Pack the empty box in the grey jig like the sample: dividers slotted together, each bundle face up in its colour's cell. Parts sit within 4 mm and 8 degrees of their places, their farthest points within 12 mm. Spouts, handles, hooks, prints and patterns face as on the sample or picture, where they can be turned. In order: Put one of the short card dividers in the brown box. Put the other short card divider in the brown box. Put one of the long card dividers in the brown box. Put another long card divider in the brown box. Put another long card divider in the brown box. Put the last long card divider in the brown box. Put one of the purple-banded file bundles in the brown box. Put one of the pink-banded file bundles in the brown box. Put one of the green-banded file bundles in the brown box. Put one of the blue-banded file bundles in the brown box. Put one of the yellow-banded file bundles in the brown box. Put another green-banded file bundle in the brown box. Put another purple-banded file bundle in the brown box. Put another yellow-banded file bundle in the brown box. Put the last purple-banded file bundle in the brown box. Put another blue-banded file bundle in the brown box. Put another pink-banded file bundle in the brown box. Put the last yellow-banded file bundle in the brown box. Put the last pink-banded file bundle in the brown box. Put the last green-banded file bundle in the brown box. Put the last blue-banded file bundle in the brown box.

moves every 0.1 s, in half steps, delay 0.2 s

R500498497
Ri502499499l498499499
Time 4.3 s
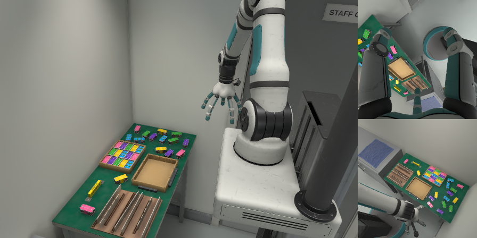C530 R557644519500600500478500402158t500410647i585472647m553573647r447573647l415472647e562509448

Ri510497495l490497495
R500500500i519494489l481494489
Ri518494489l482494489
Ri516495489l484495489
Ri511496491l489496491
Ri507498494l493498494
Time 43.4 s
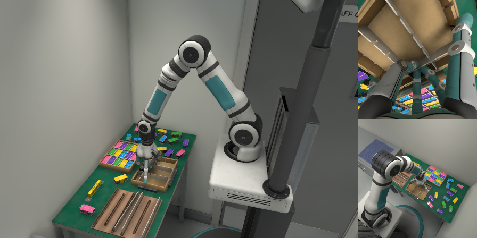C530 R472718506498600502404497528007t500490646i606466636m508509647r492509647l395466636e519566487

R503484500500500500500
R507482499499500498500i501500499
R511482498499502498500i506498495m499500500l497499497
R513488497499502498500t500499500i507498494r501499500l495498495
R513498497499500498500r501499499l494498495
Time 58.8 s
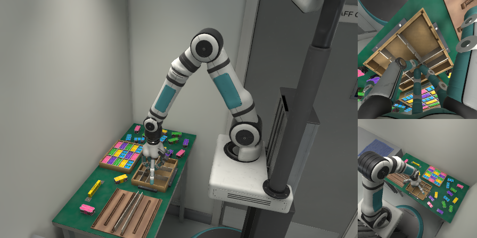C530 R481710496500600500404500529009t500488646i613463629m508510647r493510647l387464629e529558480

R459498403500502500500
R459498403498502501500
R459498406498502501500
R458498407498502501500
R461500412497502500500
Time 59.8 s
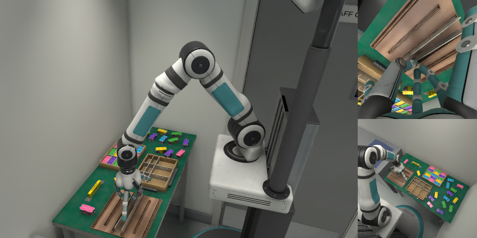C530 R459710447500600501406500533008t500488646i613463629m507510647r492510647l387464629e519565457

R499516496
R501506502
hold
R503498500500502500500
hold
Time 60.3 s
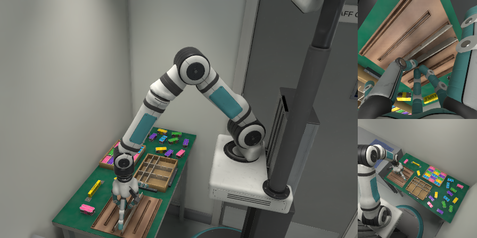C530 R457714442500600500406499533008t500488646i613463629m507510647r492510647l387464629e515568455

hold
R503508503
R502516506
R501516504
R501512502
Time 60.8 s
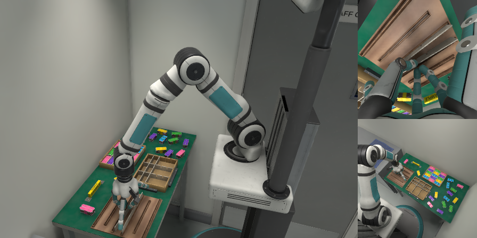C530 R457715442500600500406500534008t500488646i613463629m507510647r492510647l387464629e514569454

R503508500
hold
hold
Rt500501500m498498500r501499500
Rt500505500m497495500r503496500
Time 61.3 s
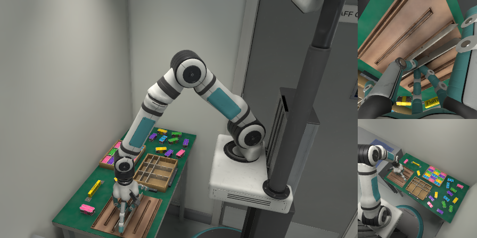C530 R457719442500600500406500534008t500488646i613463629m507510647r492510647l387464629e512570454

Rm496495500
Rt500505500m495494501r505495501
Rt500501499m496496499r505495501
Rt500502498i497501503m497497496r503498497l503501503
R501496502i495501504l504501504
R501484502i495502505l505501504
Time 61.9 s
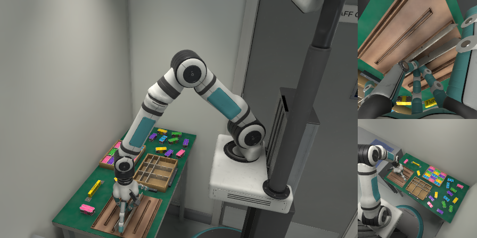C530 R457718442500600500406499534002t500491647i613463629m506507650r493507650l387464629e512570454

R501468502i496501503
R504458505i497501502
R507454508i499500501l502501501
R510460515i499500501
R515468524
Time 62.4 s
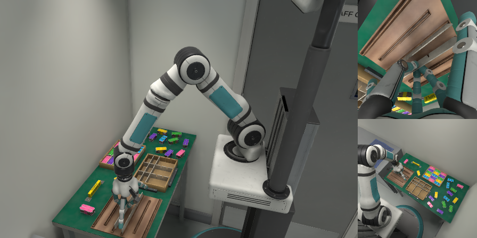C530 R457713443499600500406499534003t500492646i606465634m506507648r493508648l393465634e516567455

R519478534500498500500i500501500
R524486543i500500499
R531492561i499500500
R538496575500498500500
R544500586
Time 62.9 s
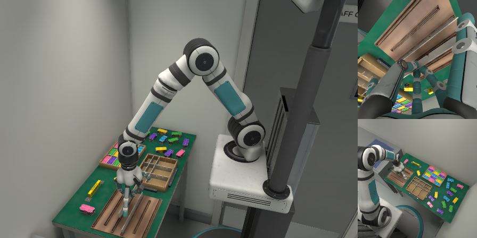C530 R460706449499600500406499533003t500492646i606466635m506507648r493508648l395466635e522561459

R548500590500498500500
R550498592
R548498593500496500500
R548498593
R548498590502498499500
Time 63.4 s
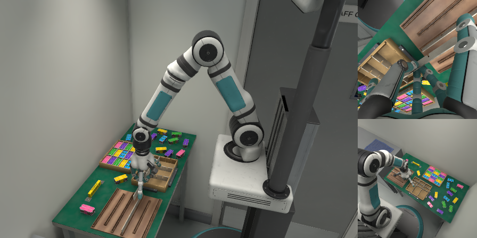C530 R471705470499600499405500532003t500492646i605466635m506507648r493508648l395466635e528557470

R545500583
R538502572503498500500
R530508556
R523514539
R512518524
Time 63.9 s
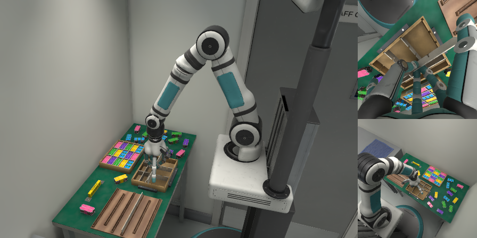C530 R484706496499600499404500529003t500492646i605466635m506507648r493508648l395466635e534556480

R508518512500498500500
R504512505
hold
hold
hold
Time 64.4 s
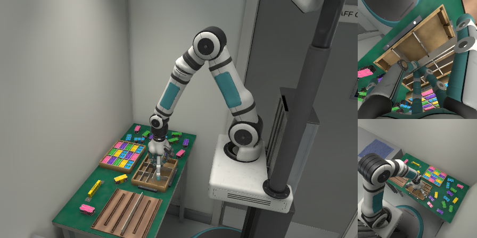C530 R487710502500600499404500528003t500492646i605466635m506507648r493508648l395466635e531558484

R504500499500504506500
R504504499499506508500
R504506499500504506500
R503508500
R501510502
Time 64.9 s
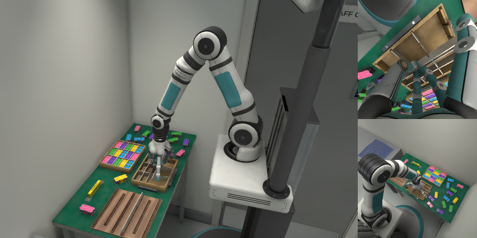C530 R487711502496600499405497530003t500492646i605466635m506507648r493508648l395466635e532557484

R501510502
R503512500
R503514500
R503516500
R503516500
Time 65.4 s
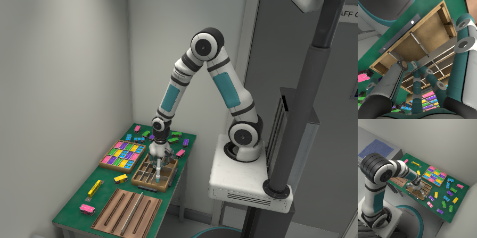C530 R487714502496600499405496531003t500492646i605466635m506507648r493508648l395466635e529559485

R501512502
R501508502
hold
R503502500
Rl500500501
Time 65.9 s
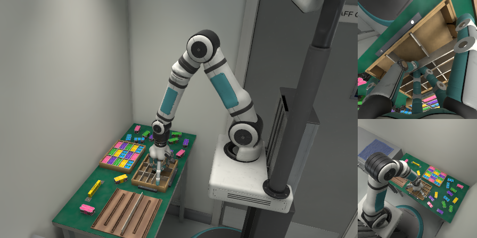C530 R487717502496600499405496531002t500492646i605466635m506507648r493508647l395466635e526561487

hold
hold
R501500502
R501500504
Rl500500499
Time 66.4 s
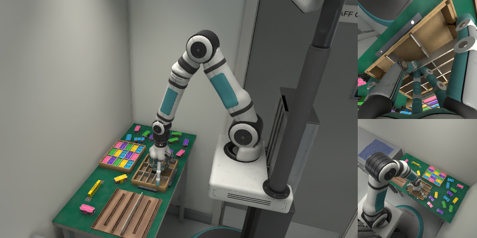C530 R487718502496600500405496531003t500492646i605466635m506507648r493508647l394466635e526561487

R503498503
Rl501500500
hold
Rm497498498l501500501
Rt500501500m499499500r501499500l500500501
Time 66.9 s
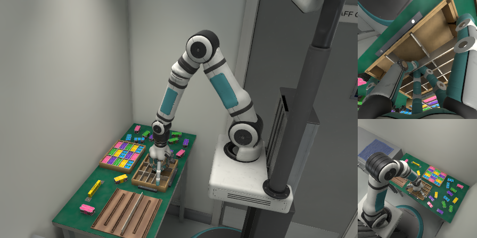C530 R487718502496600500405496531003t500492646i605466635m506507648r493508647l394465634e526561487

Rt500499500m500501500r500501500l500501500
Rr499501500l499500499
Rt500499499m500501499
Rt500499500m501501500r499501500l501500500
Rt500498500r499502500l501500500
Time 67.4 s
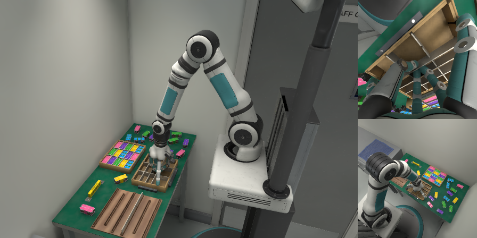C530 R487718503496600499405496531006t500490646i605466635m507508648r492509648l393465634e526561487

Ri502499499m501502499l499500499
R503496500t500499500m501502499l498499499
R503486500i503499498m500501499r501500499l497499498
R503474497i504499497l496499498
R502472487500498497500i504499496m499500500l496499497
R499478474i503499497r501500500
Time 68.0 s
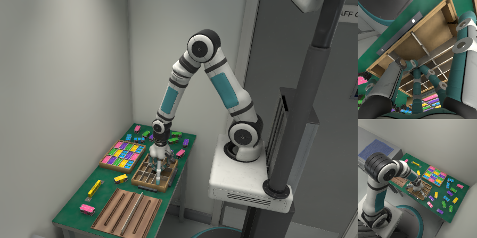C530 R487716503496600499405496531009t500489646i608464633m508510647r492510647l392465633e527561487

R498490457502498496500i502500498
R500498448502496496500l499500499
R502500453
R501500470499498498500
R501504486499500498500
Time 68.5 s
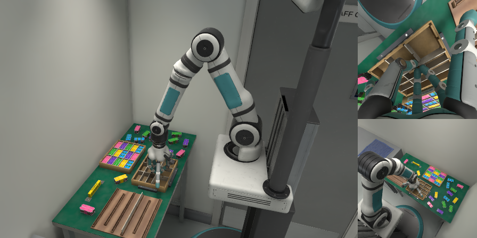C530 R487713493499600501404499528008t500489646i610465632m508510647r493510647l388464630e529558481

R502508496
R501510502
R501510502
R501506502
Rm499500500
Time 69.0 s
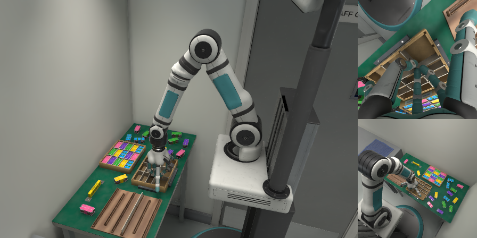C530 R487715490500600500404500528008t500489646i610465632m508510647r493509647l387464629e527559479

hold
hold
R505490506m499501500
R507482515m498501500
R511486535m499501500
R516496549
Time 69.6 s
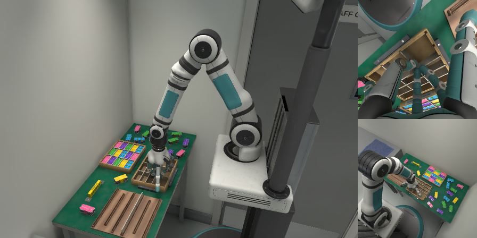C530 R487714491500600500404500528008t500489646i610465632m507509647r493509647l387464629e527559479

R516500547
R513500534
R507504518
R504508505
R503512500
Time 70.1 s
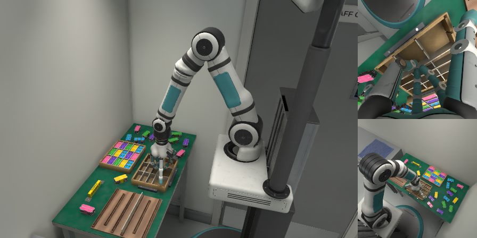C530 R490713501500600500404500528008t500489646i610465632m507510647r493510647l387464629e530558484

R503516500
R504518499
R507518496
R506514498
Rm500502501
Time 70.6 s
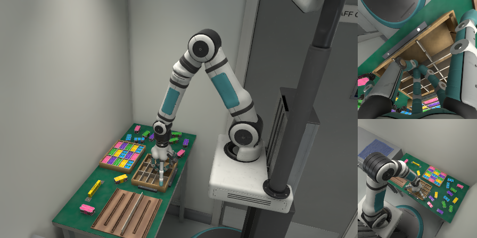C530 R490717501500600500404500528005t500489646i610465632m507507645r493507646l387464629e527560486

Rm500503501
Rm500504502r500504501
Rm500505502r500505501
Rr500505502
Ri504499496m500506502r500506502
R498490501m501506503
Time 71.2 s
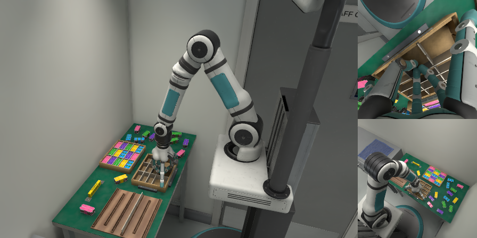C530 R491718500500600500404499528005t500489646i610465632m507507645r493507645l387464629e526561486

R497474500m501506503r501506503
R495464491i504498496m500505502r501505502
R491462484r501503501
R488470474
R486480462i501500499m500498499r500498499
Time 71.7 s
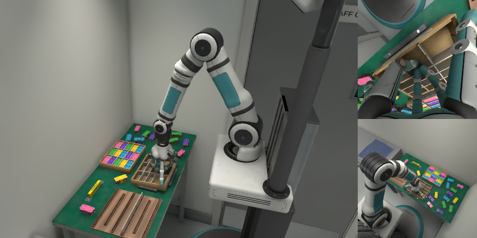C530 R491714500500600500404500528010t500489646i611464631m507511648r493511648l387464629e530558484

R477490446m499497499r500497499
R467496431m499497499r500497499
R460498416m499498499
R458498407i502499498
R456498403
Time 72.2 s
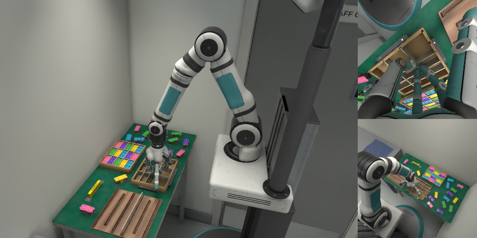C530 R486709489500600501404500528010t500489646i612464630m507511648r492511647l387464629e531556476

R456498403
R456498403i500500499
R456500406
R461500415
R467500428
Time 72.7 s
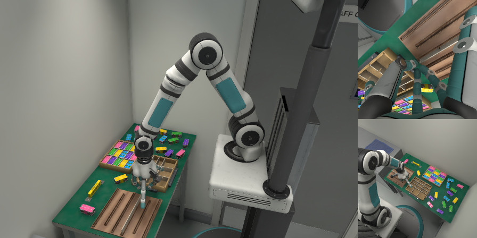C530 R473709460500600501404500528009t500489646i613463629m507510647r492510647l387464629e525559464

R473506444i502499498
R480514459i502499498
R489520475
R495522488i504499496
R500514497
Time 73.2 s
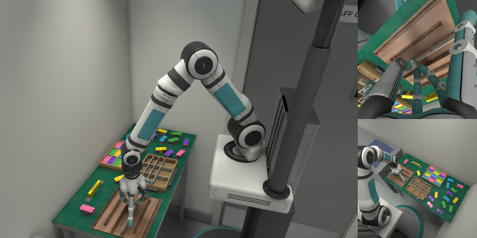C530 R464711442500600501404500528008t500489646i608465633m507510647r492510647l387464629e520564455

Ri503499498
hold
Ri504499496
Ri503499497
R501506502
